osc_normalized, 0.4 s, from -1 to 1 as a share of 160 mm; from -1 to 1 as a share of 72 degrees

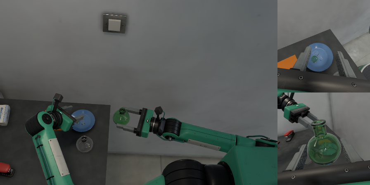R 463 394 149, 24 97 -8, 97 -24 0, 72. L 476 587 144, 62 -46 -63, -60 -80 -1, 55. Camera -119 445 1168, 57 -10 -82, 0 -99 12

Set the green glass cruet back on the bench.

[0.000, 0.000, 0.000, 0.000, 0.000, 0.000, -0.13, -0.169, -0.347, 0.431, 0.003, -0.001, 0.008, 0.00]
